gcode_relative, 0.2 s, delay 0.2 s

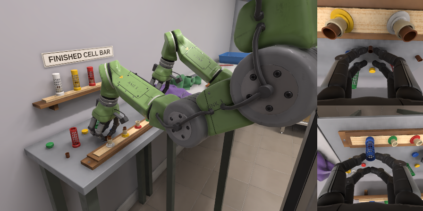R 487 -152 908, 34 2 -94, -1 100 2, 16, tips 18 -15 145, 18 17 146, -18 5 141, -18 -4 141. L 547 115 824, 35 0 -94, -1 100 0, 13, tips 19 14 146, 18 -14 146, -18 -14 146, -18 13 146. Base. Camera 29 509 1191, 51 -77 -38, -83 -55 -1

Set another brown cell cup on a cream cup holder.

T1 G91 G1 X-0.2 Y0.7 Z-0.6 A-0.4 B-0.1 C0.0 S20.4
T1 M100 (thumb) 0.0 -2.5 -0.3
T1 M100 (index) 0.0 1.8 0.0
T1 M100 (middle) 0.0 1.6 0.1
T1 M100 (ring) 0.0 -1.7 0.2
T2 G91 G1 X0.0 Y0.0 Z0.0 A0.0 B0.0 C0.0 S0.0
T2 M100 (thumb) 0.0 1.4 0.6
T2 M100 (index) 0.0 -1.9 1.4
T2 M100 (middle) 0.0 -1.7 1.4
T2 M100 (ring) 0.0 1.8 1.4
